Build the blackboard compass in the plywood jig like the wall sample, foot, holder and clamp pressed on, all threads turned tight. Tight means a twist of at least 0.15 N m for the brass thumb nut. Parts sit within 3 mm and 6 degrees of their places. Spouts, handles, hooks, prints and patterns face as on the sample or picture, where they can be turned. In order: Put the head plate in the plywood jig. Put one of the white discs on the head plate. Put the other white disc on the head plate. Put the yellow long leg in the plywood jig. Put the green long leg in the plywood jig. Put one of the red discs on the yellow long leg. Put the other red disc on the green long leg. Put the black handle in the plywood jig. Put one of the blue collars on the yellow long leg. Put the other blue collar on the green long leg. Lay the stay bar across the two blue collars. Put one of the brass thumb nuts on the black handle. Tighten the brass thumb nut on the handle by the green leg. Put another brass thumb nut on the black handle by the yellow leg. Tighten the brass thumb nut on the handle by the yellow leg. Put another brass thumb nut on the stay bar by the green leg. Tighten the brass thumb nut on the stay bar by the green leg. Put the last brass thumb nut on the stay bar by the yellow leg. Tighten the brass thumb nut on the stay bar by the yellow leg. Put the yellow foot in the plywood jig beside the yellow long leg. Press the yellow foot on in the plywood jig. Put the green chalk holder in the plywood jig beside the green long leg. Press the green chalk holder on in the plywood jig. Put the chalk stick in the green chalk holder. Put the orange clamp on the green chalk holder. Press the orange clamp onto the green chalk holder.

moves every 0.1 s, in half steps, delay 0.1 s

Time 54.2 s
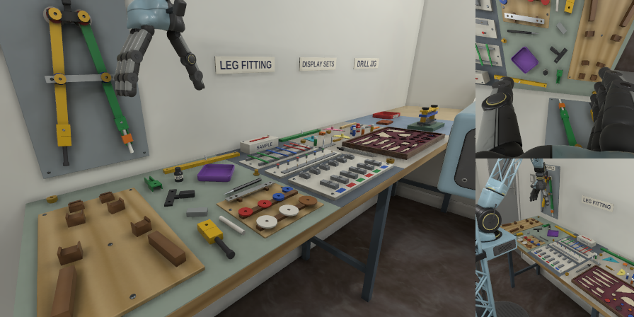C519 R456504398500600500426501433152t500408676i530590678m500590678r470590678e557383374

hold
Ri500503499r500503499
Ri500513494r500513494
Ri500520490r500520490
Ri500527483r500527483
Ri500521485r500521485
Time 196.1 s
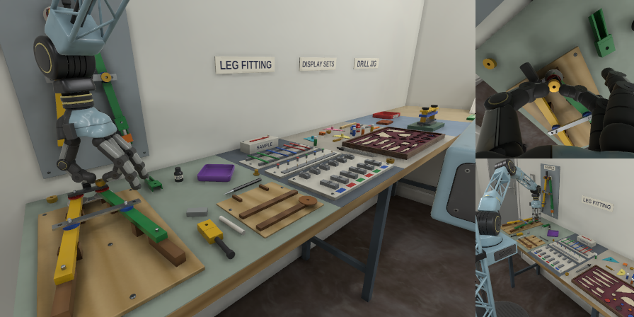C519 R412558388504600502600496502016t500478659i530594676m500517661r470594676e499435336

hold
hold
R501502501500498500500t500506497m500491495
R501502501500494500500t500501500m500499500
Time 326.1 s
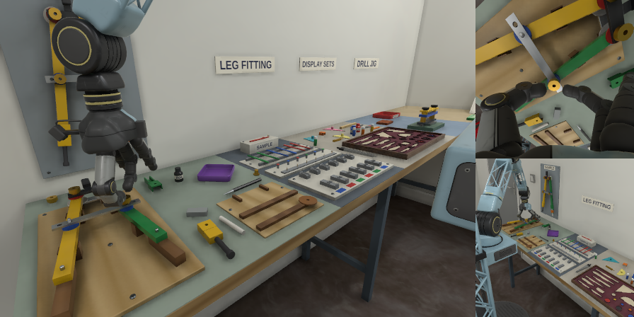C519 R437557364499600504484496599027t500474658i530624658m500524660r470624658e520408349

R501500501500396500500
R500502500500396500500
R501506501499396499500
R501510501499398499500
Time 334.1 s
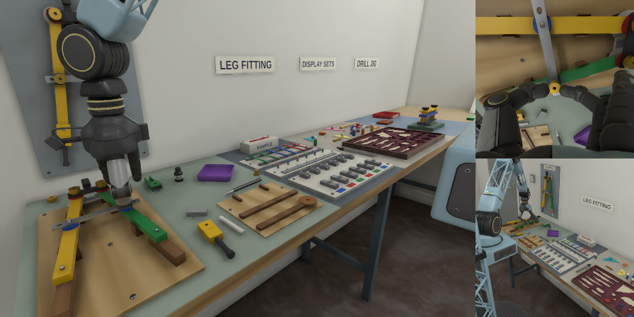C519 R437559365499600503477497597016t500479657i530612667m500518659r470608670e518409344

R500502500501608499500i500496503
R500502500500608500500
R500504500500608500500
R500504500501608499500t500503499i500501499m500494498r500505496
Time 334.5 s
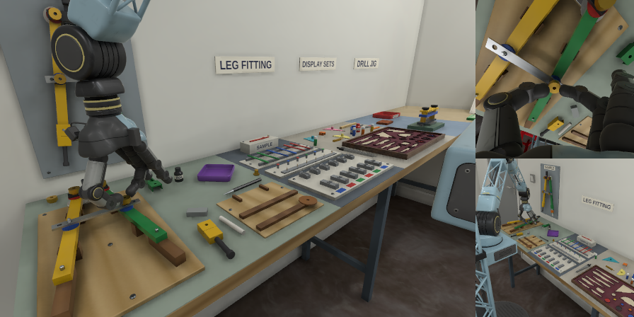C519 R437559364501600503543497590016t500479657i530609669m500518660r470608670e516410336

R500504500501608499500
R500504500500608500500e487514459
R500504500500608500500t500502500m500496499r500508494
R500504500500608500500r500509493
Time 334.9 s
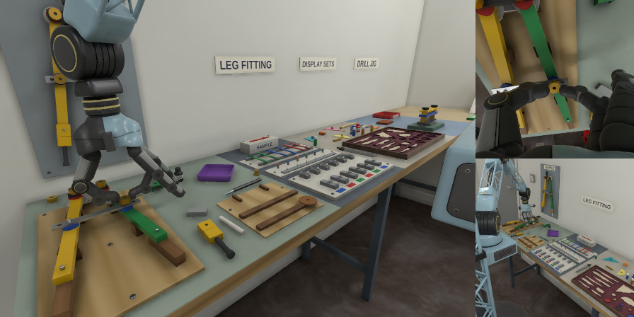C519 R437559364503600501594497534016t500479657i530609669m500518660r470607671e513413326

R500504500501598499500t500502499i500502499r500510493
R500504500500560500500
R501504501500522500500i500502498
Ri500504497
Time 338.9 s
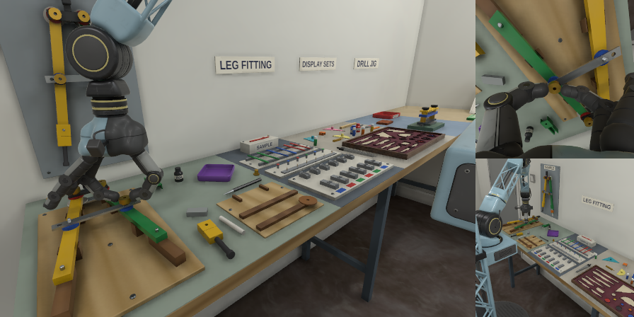C519 R437560365496600500400496495020t500477658i530624657m500520660r470625657e524411366

R500500500499558499500t500503498i500497503m500494497r500496504
R501500499499586499500t500507496i500494505m500490494r500493506e488492458
R501500499501600499500t500507497i500492506m500490495r500493506
R501502499501602499500t500505499i500492506m500493498r500492506
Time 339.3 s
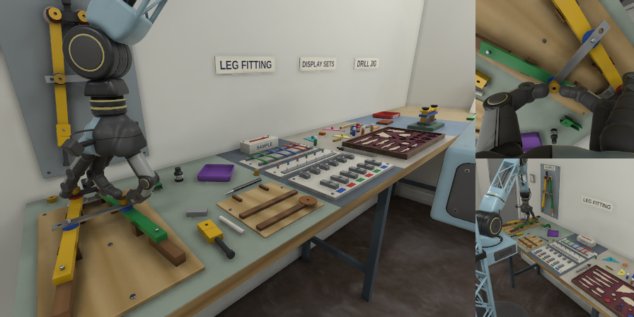C519 R437559365497600501408497539016t500478657i530620660m500517658r470620661e523410361

R501502499500604500500t500502500i500493505m500497500r500492506
R500502500500604500500
R500504500500604500500i500497503r500497502
R500504500500606500500
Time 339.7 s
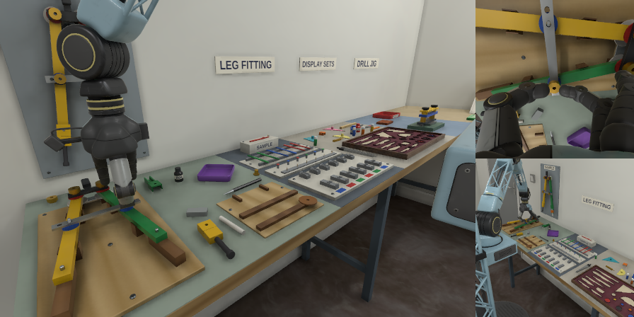C519 R437559365499600503459497591016t500479657i530613666m500518659r470612667e519409349

R500504500501608499500
R500504500501608499500i500500499r500502499
R499504499501608499500e482510452
R501504499500608500500
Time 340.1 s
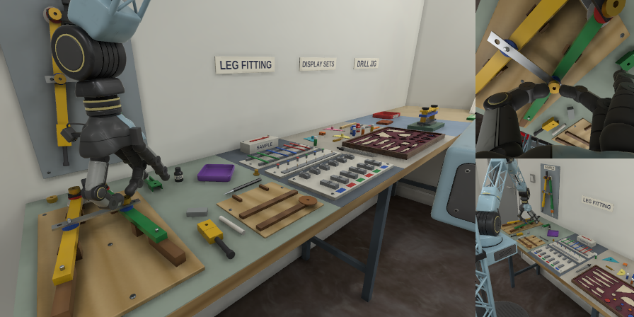C519 R437559364502600503543497590016t500479657i530612667m500518659r470613667e515410335

R501506499500610500500r500502498
R501506499500610500500i500501500r500503498
R500504497500608500500r500502498
R501504499501608499500
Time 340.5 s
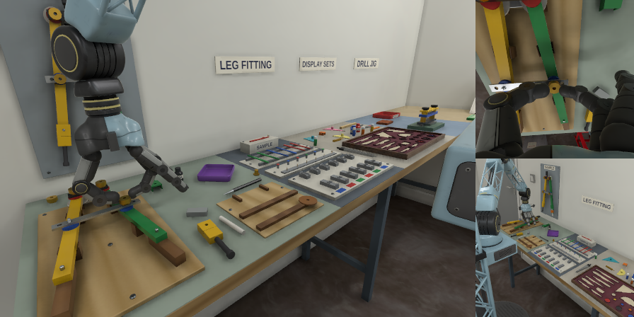C519 R437559364503600501591497542016t500479657i530613666m500518659r470616664e513412328

R500506497501608499500r500502499
R499506499500606500500
R500504500500578500500
R500504500500536500500
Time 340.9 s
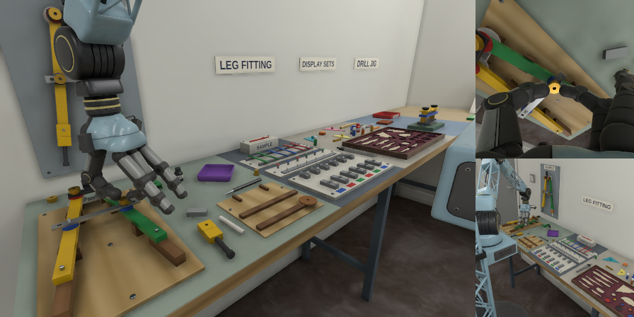C519 R437559364503600499593497464016t500479657i530613666m500518659r470616664e510416317

hold
hold
R500504500499496499500t500501500m500498499r500501499
R500504500499494499500t500501500m500499500r500501500e497508494
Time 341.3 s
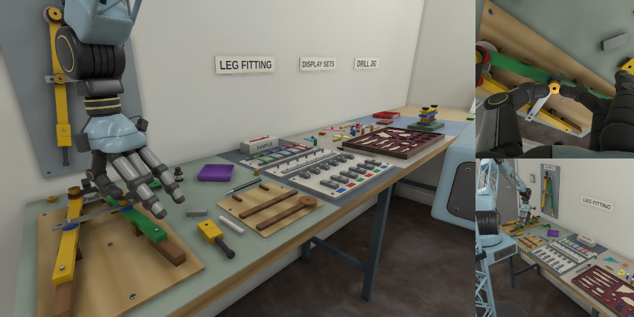C519 R437559364503600499592497461016t500479657i530613666m500518659r470617664e510416317

R500504500500490500500t500499500m500501500e496508487
R501502499500480500500r500501500e497504489
R500498500500448500500t500498500m500501500
R501494501500414500500t500498500m500502500
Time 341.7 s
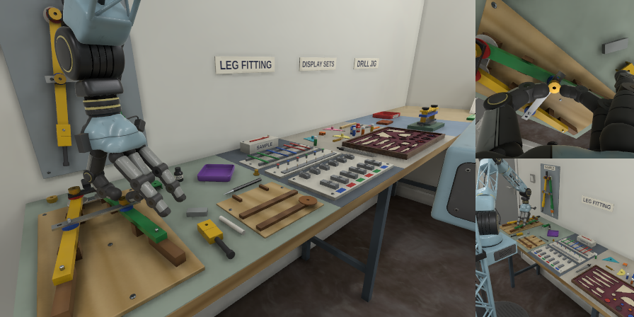C519 R437559364503600499597496478018t500478657i530613666m500519659r470618663e510416316

R501490501500396500500t500496500m500504500
R501490501500392500500i500503498r500502498
R500494500500394500500i500507495m500503501r500505496
R500496500501394501500t500499501i500509493
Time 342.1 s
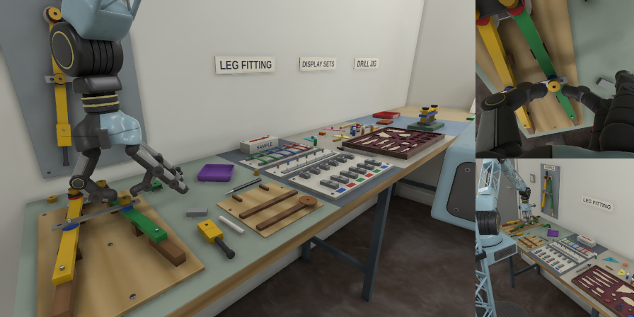C519 R437558364503600502586496551025t500475657i530616664m500522659r470617664e513412324

R500500500500394500500i500507494
R499500501500394500500i500505496r500505495
R500500503500396500500
R501498501500396500500r500504496
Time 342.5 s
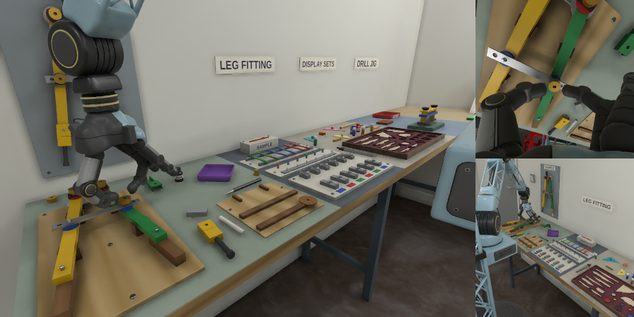C519 R437558365501600504527496596026t500474658i530624657m500523660r470620661e516409333

R503498500500394500500r500503497
R500500500500394500500r500503497
R500500500499394501500
R500498500499394499500r500503497
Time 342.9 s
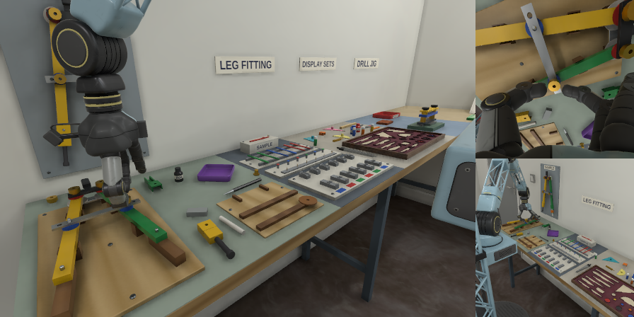C519 R437558364499600504462496592026t500474658i530624657m500523660r470619662e518408341

R501500501500396500500r500503497
R500506500500396500500i500500499r500503497
R501510501500396500500
R501510501499396499500i500502498r500505496
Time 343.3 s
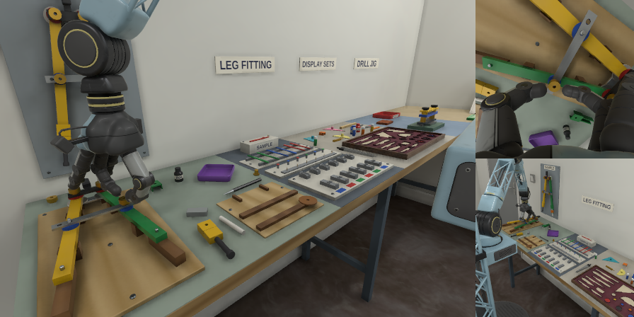C519 R437558364497600502409496541026t500474658i530623659m500523660r470616664e521408352

R501508501497404500500
R500506500499440501500r500506495
R500504500500478500500r500505496
R500500497r500505496
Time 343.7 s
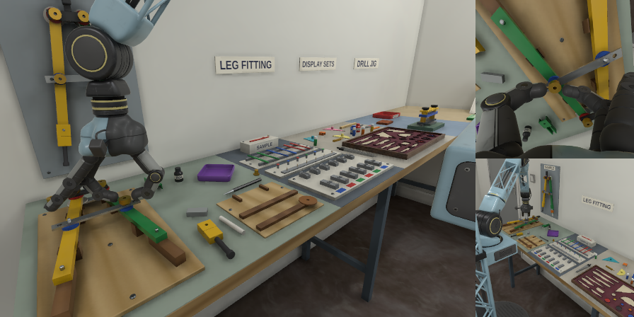C519 R437560365497600500401497487026t500474658i530623659m500523660r470621660e523411363

hold
hold
hold
Rt500504500i500502498m500497500
R500500500500504500500t500505500m500495500
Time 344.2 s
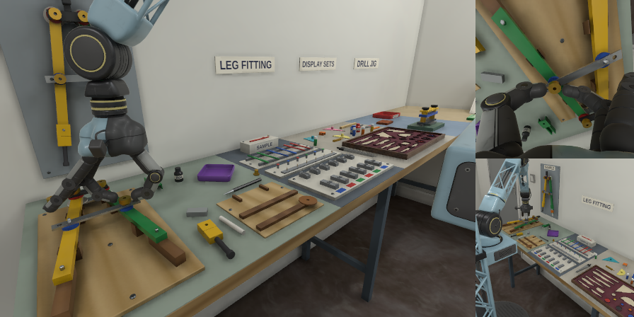C519 R437560364497600500401497487026t500474658i530623658m500523660r470623659e523411363

R500500500500508500500t500505500
R500500500500510500500t500504500i500502498m500500501
R501500501500516500500t500501498i500501499m500496498r500501499
R500500500500530500500t500504497i500498502m500491495r500497502e500498492
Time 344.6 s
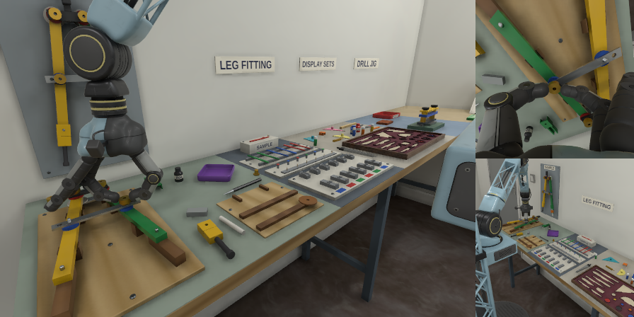C519 R437560364497600500400497493019t500478659i530622659m500521661r470623659e523410362

R500500500500558500500t500506496i500494505m500486493r500493506
R500500500500586500500t500505497i500492506m500490495r500492506
R501500499500600500500t500505498i500493505m500491497r500495504
R501500499500604500500i500497502m500491496
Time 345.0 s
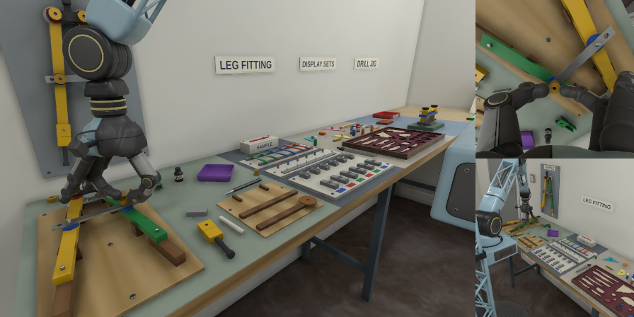C519 R437560365497600501408497539017t500478657i530613667m500518659r470614666e521409354

R500502500500604500500i500501499r500496502
R500502500500604500500t500506498i500503498m500490496r500498501
R500502500500604500500t500506497r500499501
R499502499500606500500r500495503
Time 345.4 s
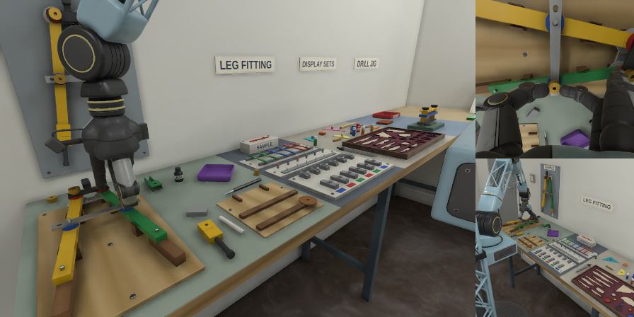C519 R437560365499600503459497591017t500478657i530608670m500518659r470610668e518409343

R499502499501608499500r500496503
R499502499501608499500
R500502500501608499500t500507497i500500499m500488495r500499501
R500504500500608500500t500508497m500487494r500501499
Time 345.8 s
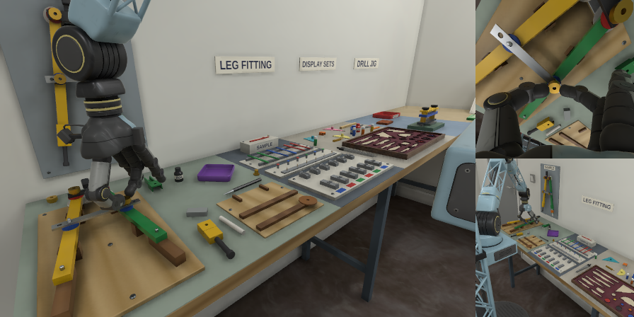C519 R437560364501600503525497597016t500479657i530610669m500518660r470608671e515410334

R500504500500608500500i500499500
R500504500500608500500
R500504500501608499500
R500504500501608499500
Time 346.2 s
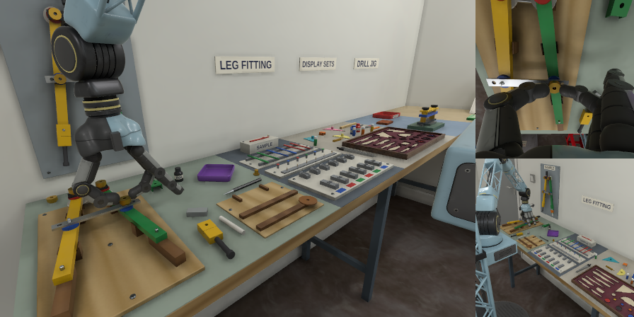C519 R437559364503600501585497552016t500479657i530603673m500518660r470604673e512413324

R500504500500606500500
R500504500500598500500
R500504500500562500500
hold
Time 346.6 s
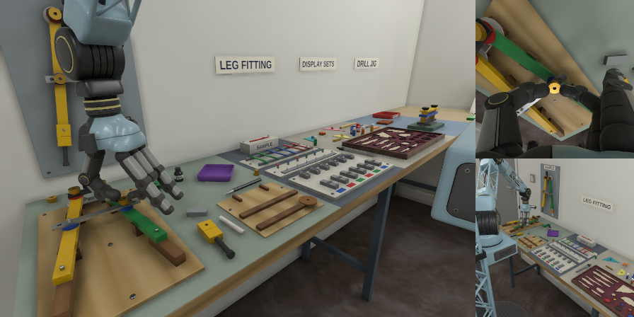C519 R437559364503600499598497480016t500479658i530602674m500518660r470604673e510417315

hold
hold
Rt500504498i500503498m500493497r500502499
R501504501499494499500t500499500i500501500m500499500r500501500
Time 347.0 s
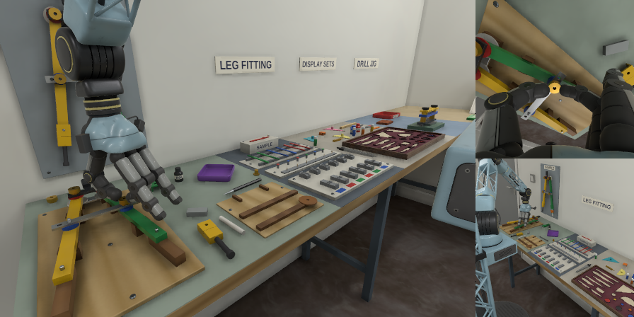C519 R437559364503600499595497469016t500479658i530602674m500518660r470603673e509417314

R500504500499490499500m500501500
R500502500501480499500t500499500
R501498501501446499500t500499500m500501500r500499501
R501494501500412500500t500498500m500502500r500501499
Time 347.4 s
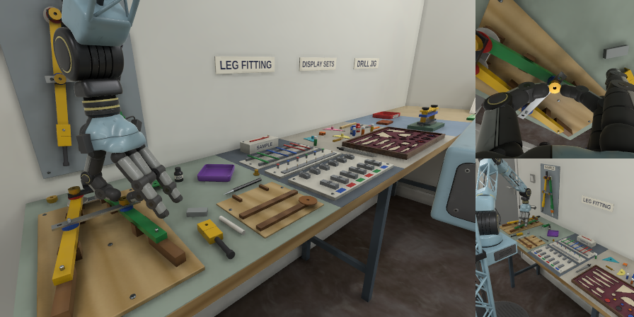C519 R437559364504600500598496479018t500478657i530603674m500519660r470604673e509417314

R501490504499394501500t500495500i500504498m500505500r500503498
R501490501500390500500t500496500i500508495m500504500r500508495
R501494499500390500500i500511493r500513491
R500498500500390500500i500514489r500511492
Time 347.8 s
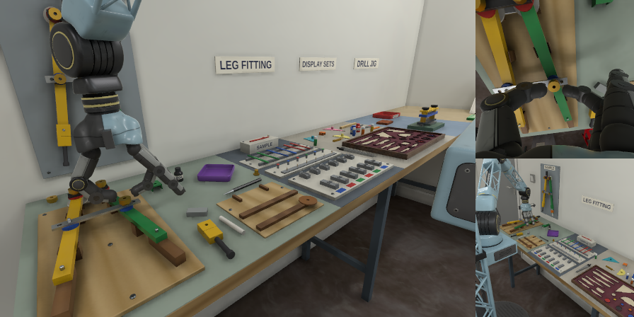C519 R437558364503600502580496560027t500474657i530610669m500524660r470612668e513412324

R501500501500392500500i500511492r500510491
R500498500500392500500i500506495r500509492
R500498500500394500500i500505496r500509492
R501500501500396500500i500506494r500509492
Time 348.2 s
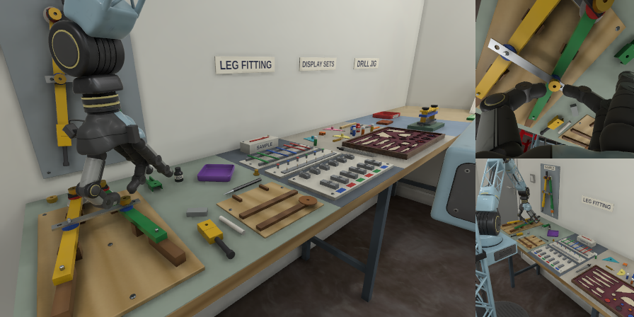C519 R437558364501600504524496597027t500473657i530618663m500524660r470617663e515410331

R501500501500398500500r500508493
R500498500499398501500i500503497r500505496e516494563
R499498501500398500500i500503497
R500500503500398500500i500503497
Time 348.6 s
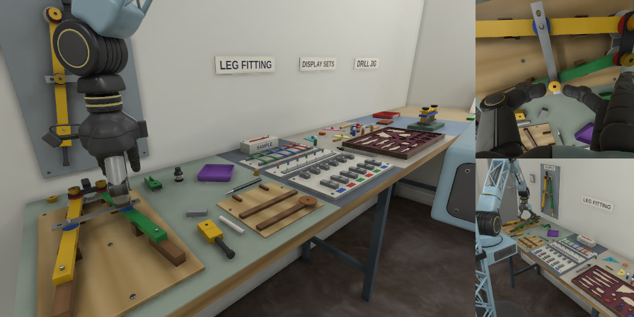C519 R437558364498600504453496588027t500473657i530620661m500524660r470624657e519408342

R500504500499396499500
R501508501499396499500i500503497
R501510501500398500500i500503497
R501510499499398501500i500503497
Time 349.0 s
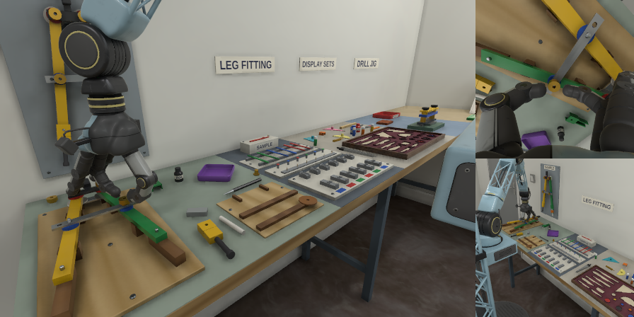C519 R437559365497600502405497532027t500473657i530618663m500524660r470625657e521409354

R500508500499420501500
R500506503500458500500i500505496
hold
Ri500506495
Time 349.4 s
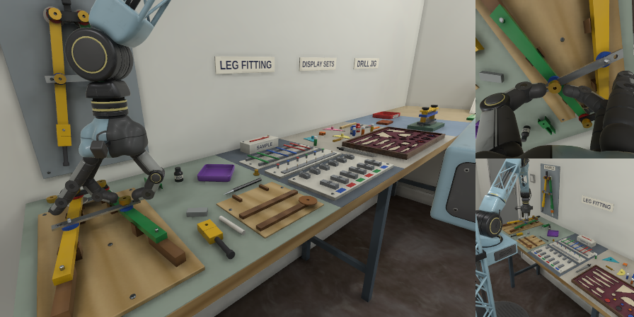C519 R437560365496600500401497486028t500473657i530618663m500524660r470625657e523411363

Ri500505496
Rt500503500i500504496m500497500
R501498499500504500500t500505500i500503497m500495500
R500498500500506500500m500495500
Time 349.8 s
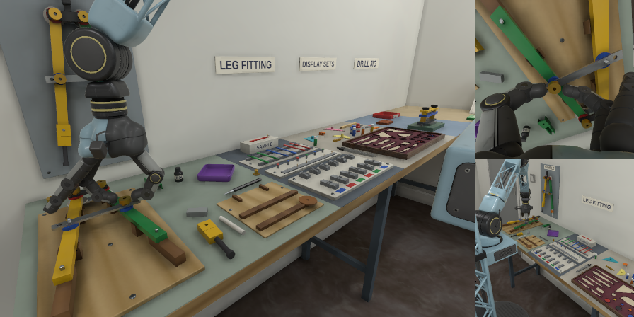C519 R437560365496600500401497487025t500475657i530623658m500523660r470625657e523411363

R500500500500508500500t500504500m500495500
R501500501499514499500m500495500
R501500501500522500500t500499500m500498499r500499501
R501502501500544500500t500502498i500495505m500493496r500496504
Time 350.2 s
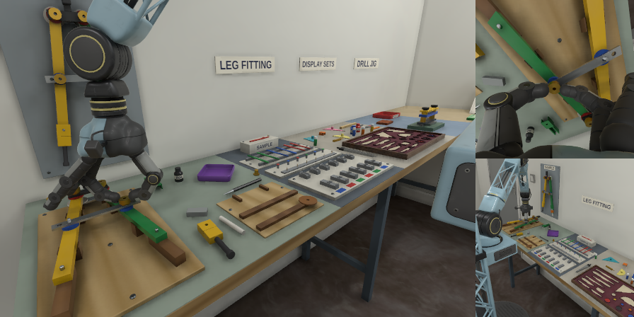C519 R437560365497600500400497495018t500478658i530624657m500519661r470625657e523411362

R501502499500574500500t500506496i500493506m500488493r500493506
R501502499500594500500i500493506m500488493r500491507
R501500499500602500500t500507497i500492506m500487494r500490507
R500500500500604500500i500492506r500494505
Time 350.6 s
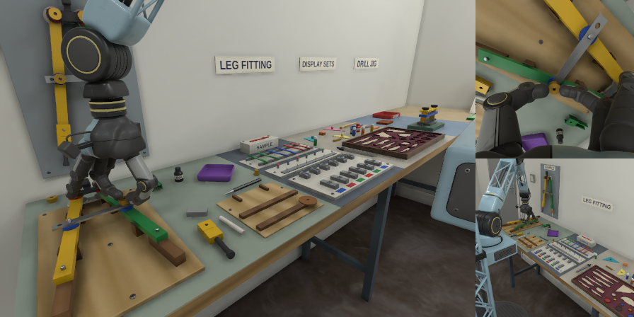C519 R437560365497600502412497547016t500478657i530618663m500518659r470614666e521409354

R500500500500604500500i500492506r500497502
R500500500500604500500i500492505
R501502499500606500500t500508497i500492505r500499500
R500502497500606500500r500496502e484508448
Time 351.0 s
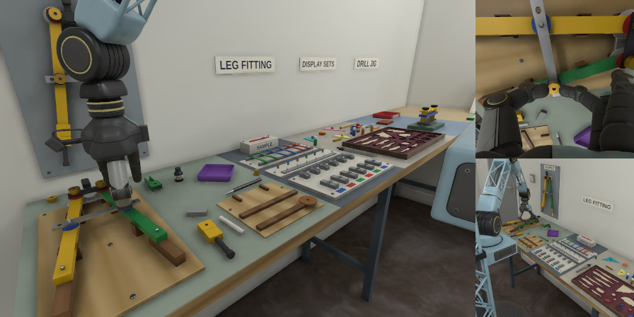C519 R437560365499600503477497597016t500478657i530606671m500517659r470608670e517410340

R499502499501608499500i500494503r500495503
R499502499501608499500r500494504
R499502499501608499500i500496502r500495503
R500502500500608500500i500496502r500497501
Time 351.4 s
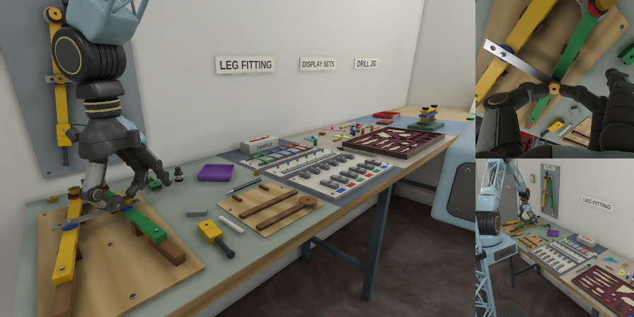C519 R437560364502600503552497586016t500479657i530600674m500518660r470602674e513412329

R500502500500608500500
R499502499500608500500i500497501r500499500
R499502499501608499500i500498501r500496502
R499502499501608499500i500498501
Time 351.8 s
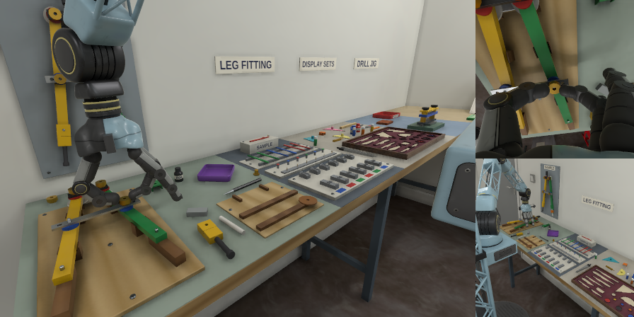C519 R437560364503600501594497534016t500479657i530596676m500518660r470600674e511414322

R500502500501606499500
R500502500500596500500
R500502500500558500500
R500502500500522500500
